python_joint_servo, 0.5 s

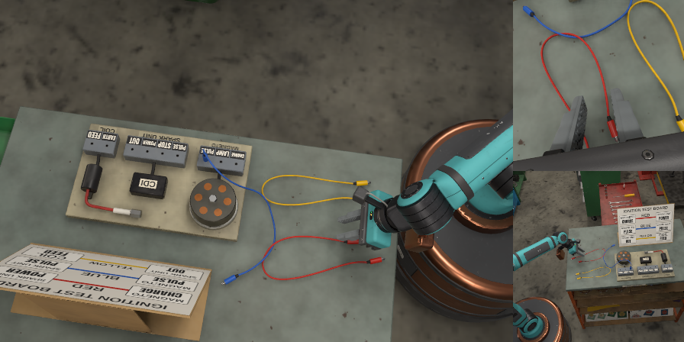R joints -62 -9 114 -30 53 -122, 411 474 104, 55 17 -82, 30 -95 0, 29. Base. Camera 414 952 1436, 15 -36 -92, -90 -43 1
arm.servo_j([-1.089, -0.164, 1.992, -0.531, 0.922, -2.121])
arm.gripper.move(0.029)
base.move(0.000, 0.000, 0.000)

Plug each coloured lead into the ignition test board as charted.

arm.servo_j([-1.091, -0.162, 1.992, -0.536, 0.929, -2.099])
